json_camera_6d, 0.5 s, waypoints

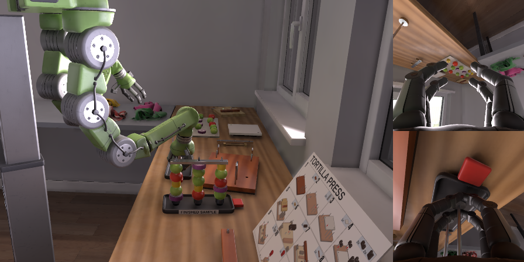R -72 152 1385, -15 80 58, -93 9 -36, 0, tips 21 3 141, 18 8 146, -18 6 143, -18 -4 143. L -294 -165 1680, 40 63 66, -73 -22 65, 44, tips 18 30 146, 18 -30 147, -18 -30 147, -18 30 147. Base. Camera 585, 2 -96 -29
{"right": {"position": [-0.072, 0.152, 1.385], "rotation": [0.345, 0.592, -0.728, -0.927, 0.090, -0.365], "gripper": 0.000, "thumb": [0.021, 0.003, 0.141], "index": [0.018, 0.008, 0.146], "middle": [-0.018, 0.006, 0.143], "ring": [-0.018, -0.004, 0.143]}, "left": {"position": [-0.294, -0.165, 1.680], "rotation": [-0.561, 0.740, -0.371, -0.725, -0.223, 0.652], "gripper": 0.044, "thumb": [0.018, 0.030, 0.146], "index": [0.018, -0.030, 0.147], "middle": [-0.018, -0.030, 0.147], "ring": [-0.018, 0.030, 0.147]}, "base": [0.000, 0.000, 0.000]}

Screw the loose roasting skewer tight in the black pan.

{"right": {"position": [-0.073, 0.154, 1.385], "rotation": [-0.421, 0.562, -0.712, -0.898, -0.150, 0.413], "gripper": 0.000, "thumb": [0.019, -0.004, 0.147], "index": [0.018, 0.007, 0.146], "middle": [-0.018, 0.007, 0.147], "ring": [-0.018, -0.006, 0.147]}, "left": {"position": [-0.294, -0.165, 1.680], "rotation": [-0.561, 0.740, -0.371, -0.725, -0.223, 0.651], "gripper": 0.044, "thumb": [0.019, 0.030, 0.146], "index": [0.018, -0.030, 0.147], "middle": [-0.018, -0.030, 0.146], "ring": [-0.018, 0.031, 0.146]}, "base": [0.000, 0.000, 0.000]}
